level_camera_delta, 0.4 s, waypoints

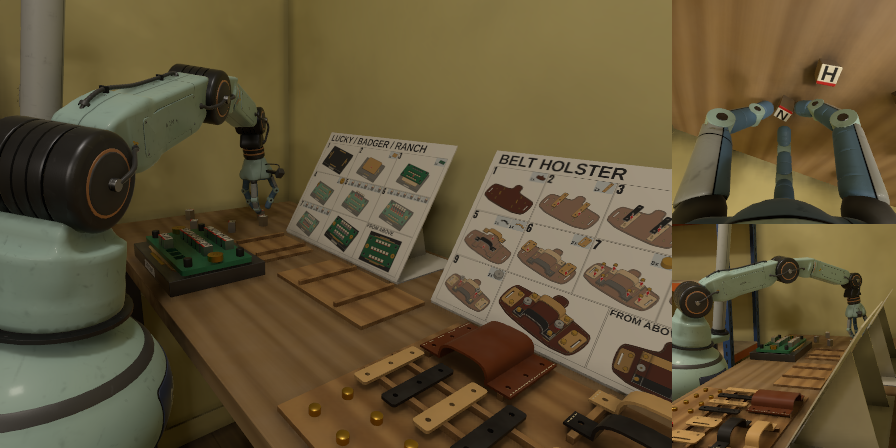R -219 294 1216, 6 99 16, -88 12 -46, 29, tips 0 -22 146, 20 11 147, -20 12 146. Base. Camera 337, 1 27 96, 100 -3 0

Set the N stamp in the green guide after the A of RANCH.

R501513503499498496475t500509500i495497500m506496500 B500500500
